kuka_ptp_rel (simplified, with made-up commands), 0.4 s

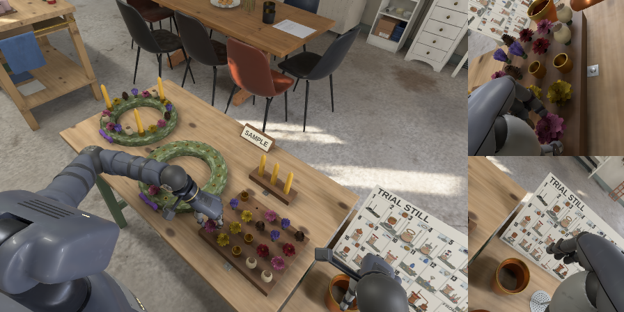R joints 92 82 -66 119 80 -83 37, 469 -363 216, 0 0 -100, 100 0 0, 96, tips 15 -12 123, 21 106 124, 4 106 125, -13 107 122, -28 104 102. L joints 61 44 -67 125 65 -68 15, 426 52 35, 0 0 -100, -48 87 0, 17, tips 15 -24 124, 15 -70 125, 7 -44 69, -10 -40 61, -21 -40 55. Torso joints 649. Base. Camera 104 -287 869, 53 42 -73, 65 -76 4

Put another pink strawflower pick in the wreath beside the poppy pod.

R: PTP_REL {A1 0.06, A2 -0.10, A3 0.03, A4 0.04, A5 -0.02, A6 -0.13, A7 0.10}
L: PTP_REL {A1 6.00, A2 3.94, A3 6.20, A4 -1.30, A5 12.13, A6 -4.25, A7 -4.78}
L: GRIP(2.4)
L: SET_middle({middle_x 0.0, middle_y -0.1, middle_z -3.3})
L: SET_ring({ring_x 0.1, ring_y -0.4, ring_z -2.9})
L: SET_little({little_x -0.7, little_y -0.5, little_z -2.2})
